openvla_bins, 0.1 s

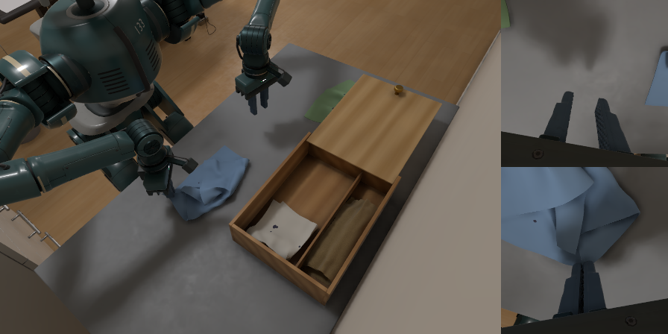R -206 63 845, 5 59 81, 2 81 -59, 2. L 23 -170 930, 6 59 81, -76 55 -34, 28. Base. Camera 739, -6 -59 -80

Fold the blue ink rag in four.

127 129 128 128 128 127 2 128 128 128 128 128 128 65 128 128 128
